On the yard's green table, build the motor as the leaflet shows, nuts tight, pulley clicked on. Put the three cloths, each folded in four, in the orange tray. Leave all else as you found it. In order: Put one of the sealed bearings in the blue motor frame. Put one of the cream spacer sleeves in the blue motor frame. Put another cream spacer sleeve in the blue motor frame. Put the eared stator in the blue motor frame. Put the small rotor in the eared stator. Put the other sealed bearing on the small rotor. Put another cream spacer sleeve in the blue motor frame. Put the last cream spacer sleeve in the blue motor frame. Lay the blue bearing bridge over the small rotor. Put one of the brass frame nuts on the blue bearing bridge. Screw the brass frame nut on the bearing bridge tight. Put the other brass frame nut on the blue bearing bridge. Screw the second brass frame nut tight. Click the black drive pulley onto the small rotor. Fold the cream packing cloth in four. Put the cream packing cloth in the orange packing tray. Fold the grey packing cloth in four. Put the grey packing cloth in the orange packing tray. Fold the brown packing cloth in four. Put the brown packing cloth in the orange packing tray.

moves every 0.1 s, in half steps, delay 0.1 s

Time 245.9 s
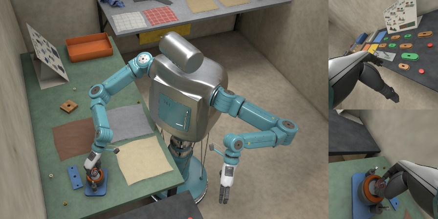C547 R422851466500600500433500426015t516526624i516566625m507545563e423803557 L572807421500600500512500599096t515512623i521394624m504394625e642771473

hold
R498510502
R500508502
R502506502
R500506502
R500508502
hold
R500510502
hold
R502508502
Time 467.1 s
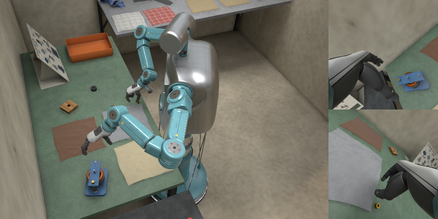C547 R463860605500600500400500497019t515523624i515570625m507544574e477782671 L432794467500600500592500539096t515512623i521394624m504394625e515757431

B500500462
B500500468
B500500474
B500500479
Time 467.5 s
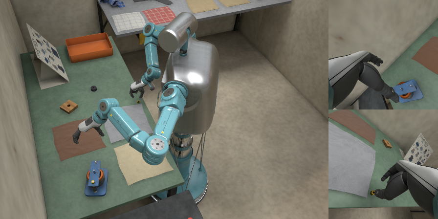C547 R469860614500600500400500509019t515523624i515570625m507544574e493782679 L421794481500600500596500527096t515512623i521394624m504394625e496757436

B500500485
B500500491
hold
hold
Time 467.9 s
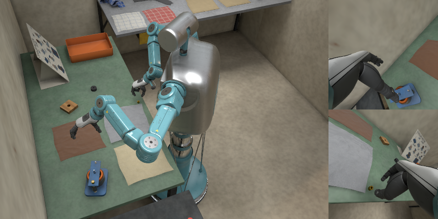C547 R470860617500600500401500512019t515523624i515570625m507544574e496782681 L418794484500600500597500524096t515512623i521394624m504394625e492757437

R500500500500502500500
R500506498500512500500
R501512496500524500500t501511498i501489498m500500499
R501518494500528500500t500501500i500498500m500500501
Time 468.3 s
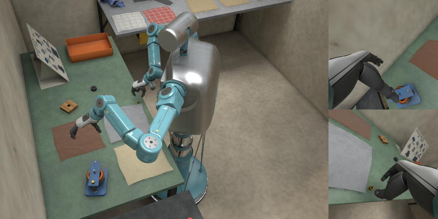C547 R470861616500600500402500518018t515524624i515570625m507544574e496783680 L418794484500600500597500525096t515512623i521394624m504394625e492757437

R503522496500528500500t501506499i501493499m499500500
R502522498500518500500t502519494i503482494m500500498
R500520498t500502500i500497500m500500501e496512489
R498516500t499494502i498507502m500500501
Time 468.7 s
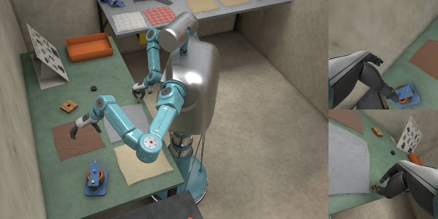C547 R471866616500600500406500534000t516539621i517554622m506544573e495790675 L418794484500600500597500525096t515512623i521394624m504394625e492757437

R500512500i498513504
R502508500
hold
hold
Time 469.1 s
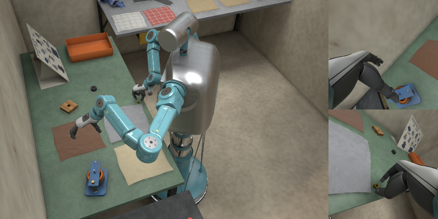C547 R471868616500600500406500533013t515527624i515566626m506544574e495791674 L418794484500600500597500525096t515512623i521394624m504394625e492757437

hold
R498506500500498500500
R498512498
R499516496500496500500
R500516498
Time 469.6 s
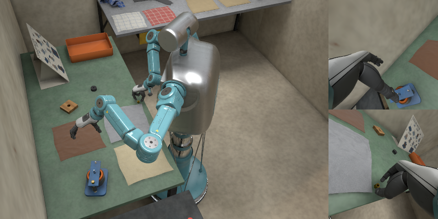C547 R470870615500600500405500532013t515527624i515566626m506544574e495792674 L418794484500600500597500525096t515512623i521394624m504394625e492757437

R500516500
R500516500
R500512500
R500506500
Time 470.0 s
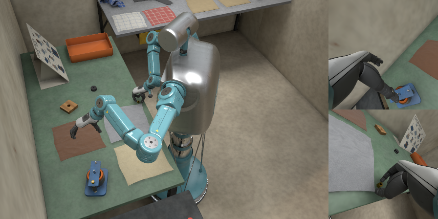C547 R470873615500600500405500531013t515527624i515566626m506544574e496793673 L418794484500600500597500525096t515512623i521394624m504394625e492757437

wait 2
R500500500t500504500i500496500
Rt500506500i500494500
Rt500506500i500494500
Rt500505500i500493500
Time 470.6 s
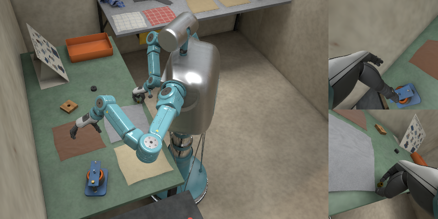C547 R470873615500600500405500531009t515530624i515564626m506544574e496794673 L418794484500600500597500525096t515512623i521394624m504394625e492757437

Rt500505500i501493500
Rt500505500
Rt501504499i501494498
Rt501509497i501490496m500500497
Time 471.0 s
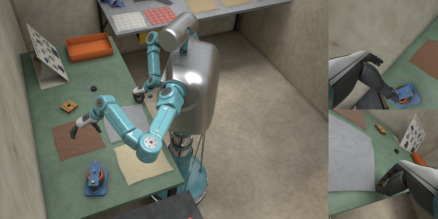C547 R470873615500600500405500531003t515533625i516559627m506544574e496794673 L418794484500600500597500525096t515512623i521394624m504394625e492757437

Rt501514495i502486494
Ri502487495m500500497
Rt502515495i503486495m500500497
Rm500500497
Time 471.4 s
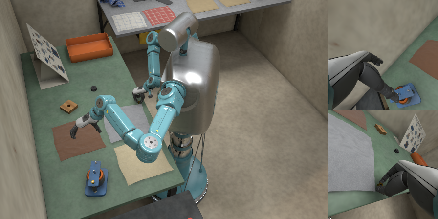C547 R470873615500600500405500531001t515534625i516557626m506544571e496794673 L418794484500600500597500525096t515512623i521394624m504394625e492757437

Ri502486495m500500497
hold
R500492500m500500497
R500480500e494488501
